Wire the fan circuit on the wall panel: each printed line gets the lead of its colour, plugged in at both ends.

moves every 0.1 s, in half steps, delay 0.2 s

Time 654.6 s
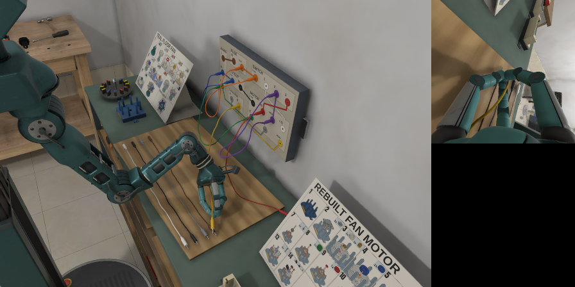C539 R502715424519556420424456452000t500496652i509505648m493504654e423705441

R512502508496478514500
R510504510493478513500
R510504510493476513500
R510502510496476514500
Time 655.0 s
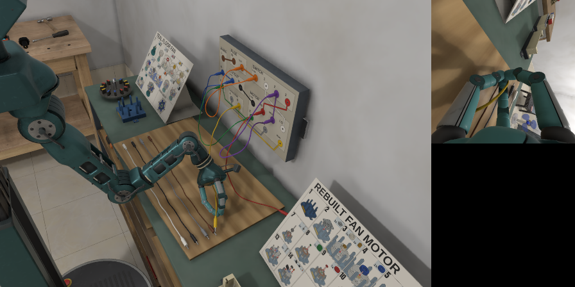C539 R504715426526556421437447442000t500496652i509505648m493504654e424704441

R512502508496478514500
R511502507496478514500
R512502508496478514500
R509502508494480512500
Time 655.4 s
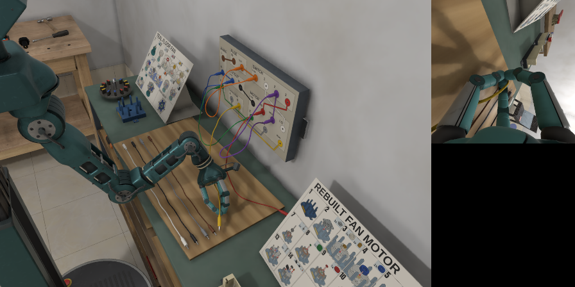C539 R507716428533556424454439435000t500496652i509505648m493504654e424704441

R508502507495484509500
hold
R501500502
R500500500501500502500
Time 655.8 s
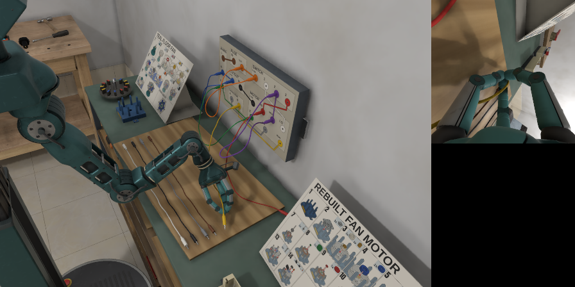C539 R509716429539556427469434432000t500496652i509505648m493504654e426703440

hold
hold
hold
hold
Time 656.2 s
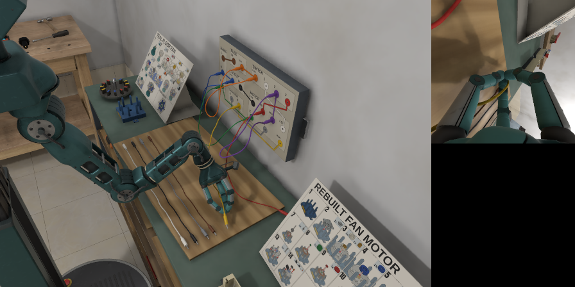C539 R509716429539557428470433432000t500496652i509505648m493504654e426703440

hold
hold
Rt500505497i497498500m509495494
Rt500496500i507504503m499500499
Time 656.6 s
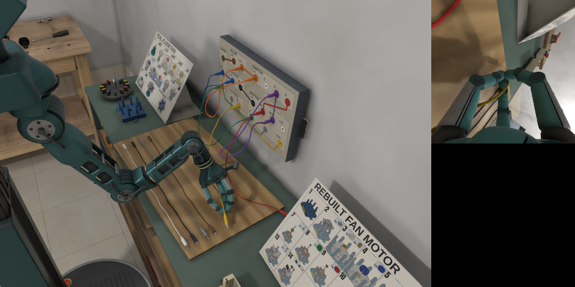C539 R509716429539557428470433432000t500496652i509505648m493504654e426703440

Ri507504503
Ri507504503
Ri505503502m501499499
Ri503502502
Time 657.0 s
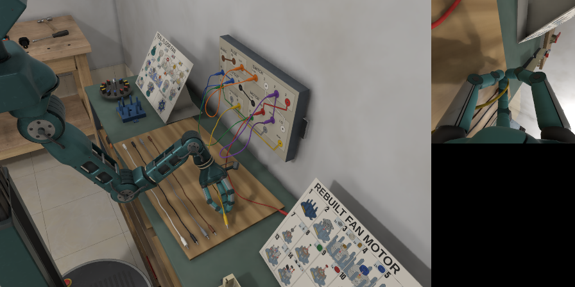C539 R509716429539557428470433432005t500493652i513508650m492505653e426703440

hold
hold
hold
R499510498
